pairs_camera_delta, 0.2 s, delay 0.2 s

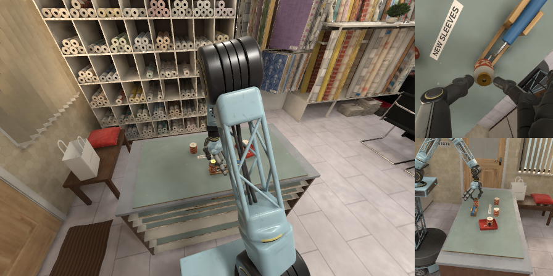R 35 138 960, 0 77 64, 70 46 -55, 39, tips 0 -33 176, 30 123 158, 0 30 178, -30 123 158. Base. Camera 1693, 0 -76 -64

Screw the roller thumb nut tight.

position x=+0 y=+0 z=-1 rotation rx=-0.1 ry=-36.3 rz=-29.9 grip=-1 thumb thumb_x=+0 thumb_y=+0 thumb_z=+0 index index_x=+0 index_y=+1 index_z=+0 middle middle_x=+0 middle_y=-1 middle_z=+0 ring ring_x=+0 ring_y=+0 ring_z=+0 | base forward=+0 left=+0 turn_left=+0.0
